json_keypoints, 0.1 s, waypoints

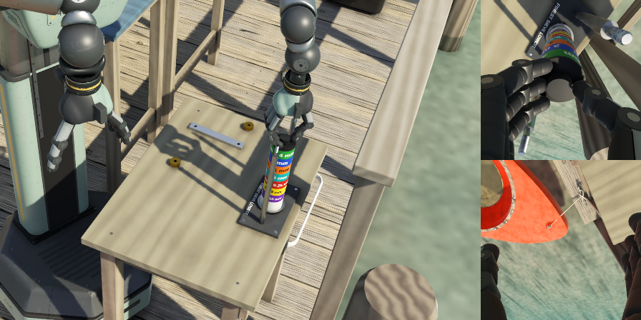R 497 -244 432, 0 0 -100, 0 100 0, 126, tips 0 -75 145, 23 74 147, 0 74 147, -23 74 147. L 585 248 256, 1 0 -100, 58 82 0, 25, tips 0 21 145, 23 -17 146, 0 -22 147, -23 -18 146. Base. Camera 1297 -751 1334, -46 55 -70, 69 72 11
{"right": {"points": [496.9, -244.3, 552.5, 496.7, -317.4, 432.5, 496.8, -171.3, 432.5], "thumb": [0.0, -75.3, 145.1], "index": [23.0, 73.6, 146.7], "middle": [0.0, 73.6, 146.7], "ring": [-23.0, 73.6, 146.7]}, "left": {"points": [584.8, 247.6, 375.5, 598.5, 266.3, 255.6, 572.4, 229.3, 255.4], "thumb": [0.0, 21.1, 144.7], "index": [23.0, -17.4, 146.1], "middle": [0.0, -21.9, 147.0], "ring": [-23.0, -18.0, 145.9]}, "base": [0.0, 0.0, 0.000]}

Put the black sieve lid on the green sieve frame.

{"right": {"points": [496.7, -244.1, 552.6, 496.7, -317.1, 432.6, 496.7, -171.0, 432.6]}, "left": {"points": [585.8, 246.6, 376.2, 600.9, 269.2, 256.3, 570.2, 225.9, 256.1], "thumb": [0.0, 26.1, 144.7], "index": [23.0, -23.5, 146.1], "middle": [0.0, -26.9, 147.0], "ring": [-23.0, -24.0, 145.9]}, "base": [-0.1, -0.1, 0.000]}
